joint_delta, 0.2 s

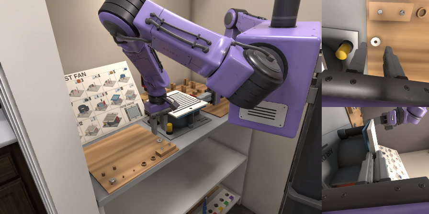R joints 113 37 -6 122 103 -94 -72, 352 -162 101, 33 94 0, 0 0 100, 6. L joints 124 21 39 117 -58 -53 65, 408 105 68, 1 0 -100, 40 92 0, 35. Torso joints 803. Base. Camera -16 702 522, 51 -74 -44, -84 -55 -5

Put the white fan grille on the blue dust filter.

R494502503496500498499494 B500500500
